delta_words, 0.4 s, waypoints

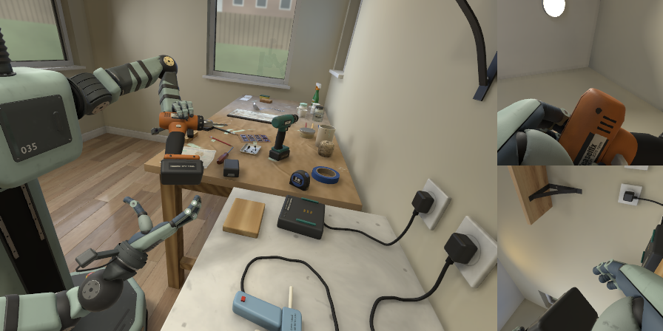R -152 295 421, -11 -66 74, 99 -4 11, 81, tips 13 -31 89, 18 110 90, 3 111 91, -11 111 88. L -154 199 606, 40 25 -88, -3 96 27, 33, tips 14 -21 104, 17 -68 107, 4 -65 106, -10 -67 102. Camera 416, 4 44 89, 100 -10 0

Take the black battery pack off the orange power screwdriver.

R left 1 up 2 near 1 tipaway 0t500500500i500500500m500500500r500499501 L up 2 away 1 tipaway 0 close 14t504466485i499508500m500519493r500501500
